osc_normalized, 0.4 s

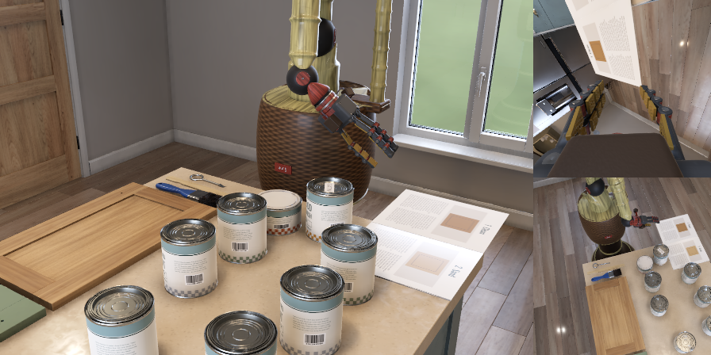R 273 342 127, -25 71 -67, -20 -71 -68, 66. Camera 1634 920 677, -76 -52 -39, -56 83 0

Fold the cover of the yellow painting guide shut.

[-0.186, 0.067, -0.413, 0.088, 0.028, -0.015, -0.01]
